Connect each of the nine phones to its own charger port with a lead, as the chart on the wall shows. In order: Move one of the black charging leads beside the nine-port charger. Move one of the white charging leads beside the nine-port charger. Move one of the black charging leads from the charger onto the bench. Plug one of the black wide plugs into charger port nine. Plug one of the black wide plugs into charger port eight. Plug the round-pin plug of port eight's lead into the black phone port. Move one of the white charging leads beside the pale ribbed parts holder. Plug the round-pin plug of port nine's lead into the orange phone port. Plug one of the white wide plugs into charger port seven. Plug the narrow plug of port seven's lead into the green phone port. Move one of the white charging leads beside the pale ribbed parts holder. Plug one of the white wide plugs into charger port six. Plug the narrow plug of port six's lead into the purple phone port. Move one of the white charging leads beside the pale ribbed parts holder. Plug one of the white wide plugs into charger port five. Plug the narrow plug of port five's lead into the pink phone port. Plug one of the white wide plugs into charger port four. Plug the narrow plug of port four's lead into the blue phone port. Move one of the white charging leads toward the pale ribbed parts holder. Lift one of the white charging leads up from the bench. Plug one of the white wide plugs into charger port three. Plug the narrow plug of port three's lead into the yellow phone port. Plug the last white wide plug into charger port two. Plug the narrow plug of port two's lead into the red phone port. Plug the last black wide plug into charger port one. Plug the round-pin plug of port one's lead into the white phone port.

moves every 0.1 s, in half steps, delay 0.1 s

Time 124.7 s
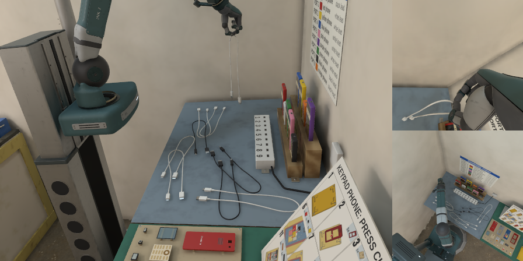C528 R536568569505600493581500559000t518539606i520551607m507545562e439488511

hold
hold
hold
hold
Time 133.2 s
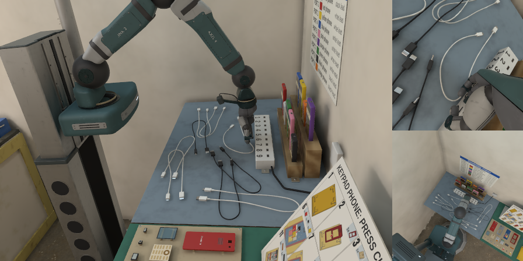C528 R535642486500580440517559579013t518529606i517570609m507544574e479514495

R488468497507556483500
R486472498510562480500i500499499
R486472498513564479500
R483472499515566480500
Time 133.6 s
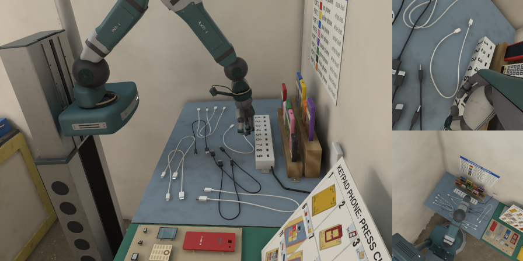C528 R532635486488584446550552570010t518529607i518565608m507544574e472506494

R483474499517566481500
R483474499519564480500
R483474499522564479500
R481472499522564479500
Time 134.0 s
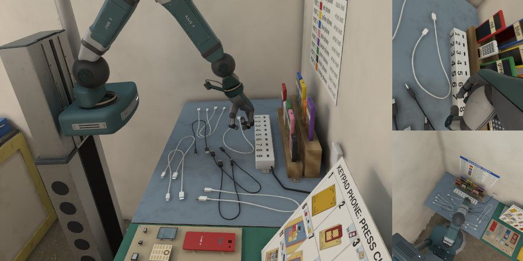C528 R528630487480591465583535543010t518529606i518565608m507544574e465500493

R481474499524562478500
R483474499526562478500
R483474499529560477500
R481474499531558476500
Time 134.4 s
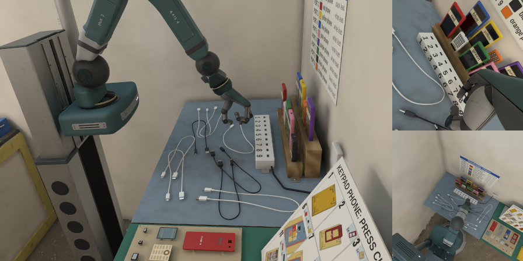C528 R525625488485598490599516506010t518529606i518565608m507544574e456494492

R481474499531558476500
R483476499533554477500
R483478499533550479500
R486482498529540482500
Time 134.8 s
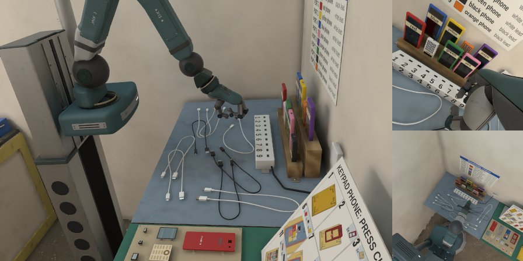C528 R522620488500599513596503471010t518529606i518565608m507544574e449490492

R490486498521530485500
R494492500512516492500
R497498501505506498500
R500500500
